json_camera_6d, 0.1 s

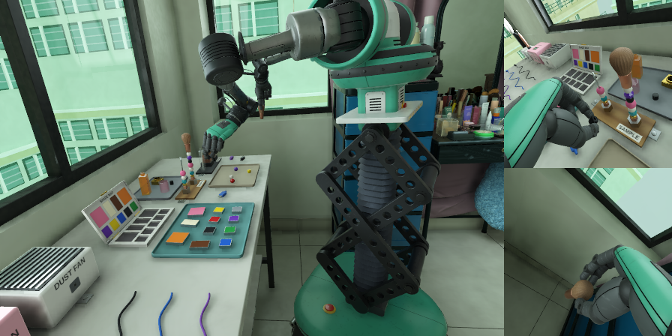R 45 -302 1430, 9 93 35, 9 -36 93, 26, tips 15 25 124, 24 66 125, 6 66 125, -10 43 56, -22 42 51. L -147 -45 1018, -28 89 36, 62 -12 78, 1, tips 15 -35 124, 16 -60 126, 7 -44 68, -10 -42 60, -22 -40 55. Base. Camera 414, -8 -94 -34
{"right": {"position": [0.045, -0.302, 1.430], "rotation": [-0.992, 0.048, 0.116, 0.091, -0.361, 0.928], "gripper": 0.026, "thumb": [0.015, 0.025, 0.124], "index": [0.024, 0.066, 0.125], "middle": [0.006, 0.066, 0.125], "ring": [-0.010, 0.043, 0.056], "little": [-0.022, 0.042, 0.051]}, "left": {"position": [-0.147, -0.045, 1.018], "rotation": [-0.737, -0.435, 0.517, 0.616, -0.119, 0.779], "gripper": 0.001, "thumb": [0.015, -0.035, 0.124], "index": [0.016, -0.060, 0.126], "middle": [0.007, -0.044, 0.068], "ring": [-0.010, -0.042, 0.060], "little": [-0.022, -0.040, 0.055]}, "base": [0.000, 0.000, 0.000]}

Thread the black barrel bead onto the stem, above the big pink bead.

{"right": {"position": [0.045, -0.301, 1.430], "rotation": [-0.992, 0.048, 0.116, 0.091, -0.361, 0.928], "gripper": 0.012, "thumb": [0.015, 0.035, 0.121], "index": [0.023, 0.061, 0.124], "middle": [0.006, 0.061, 0.123], "ring": [-0.010, 0.043, 0.055], "little": [-0.021, 0.042, 0.051]}, "left": {"position": [-0.153, -0.057, 1.010], "rotation": [-0.736, -0.546, 0.399, 0.540, -0.120, 0.833], "gripper": 0.001, "thumb": [0.016, -0.041, 0.123], "index": [0.016, -0.055, 0.124], "middle": [0.007, -0.044, 0.069], "ring": [-0.010, -0.042, 0.060], "little": [-0.021, -0.040, 0.055]}, "base": [0.000, 0.000, 0.000]}
